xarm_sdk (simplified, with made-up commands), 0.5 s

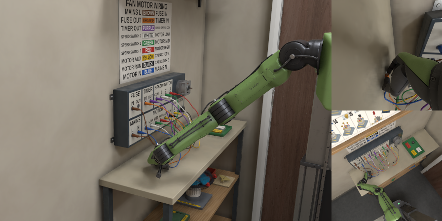R 90 -681 2, -76 6 -65, -10 -100 2, 1, tips 16 35 107, 18 60 108, 7 43 74, -10 40 66. Base. Camera 1306 82 647, -82 -51 -25, -53 85 2
arm.set_servo_cartesian([89.7, -680.8, 2.2, 178.6, 49.6, -6.5])
arm.set_gripper_position(11)
arm.move_thumb(16.4, 35.3, 106.5)
arm.move_index(18.1, 59.8, 107.7)
arm.move_middle(6.5, 43.4, 74.2)
arm.move_ring(-10.3, 40.2, 66.2)
base.move(0.0, 0.0, 0.0)

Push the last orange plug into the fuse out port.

arm.set_servo_cartesian([88.8, -678.6, -2.2, 179.2, 49.9, -6.0])
arm.set_gripper_position(0)
arm.move_thumb(18.6, 41.9, 102.5)
arm.move_index(20.2, 51.1, 103.8)
arm.move_middle(6.5, 43.4, 70.1)
arm.move_ring(-10.3, 40.3, 62.4)
base.move(-0.1, 0.0, 0.0)
